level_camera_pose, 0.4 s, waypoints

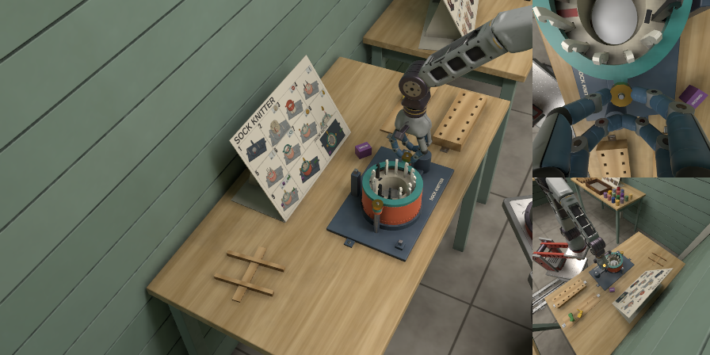R 282 1204 1206, 0 100 0, -80 0 59, 21, tips 17 -18 146, 18 19 146, -18 5 141, -18 -4 141. Camera 1335, -7 72 69, 99 10 0
R570801552500600500420500559021t500500500i500500500m500500500r500500500

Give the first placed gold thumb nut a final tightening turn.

R571801551500600500427500568006t502531484i498458475m500473483r500526482
